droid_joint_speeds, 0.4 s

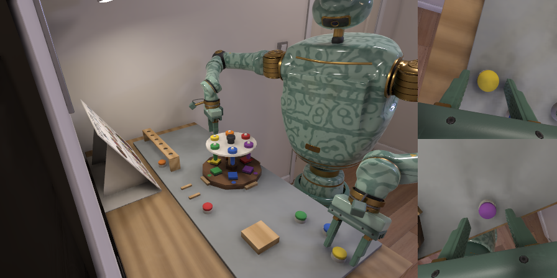R joints 93 92 -98 134 109 -95 96, 321 -386 70, -1 0 -100, -42 -91 1, 54. L joints 85 58 -95 112 77 -72 -107, 528 267 33, 40 -6 -91, -16 -99 0, 54. Torso joints 285. Base. Camera 1019 376 550, -59 -67 -45, -73 68 -5

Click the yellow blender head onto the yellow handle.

[0.00, 0.00, 0.00, 0.00, 0.00, 0.00, 0.00, 0.51, -0.01, 0.01, 0.00, 0.02, -0.03, 0.01, 0.01, 0.82, 0.000, 0.000, 0.000, 0.000]
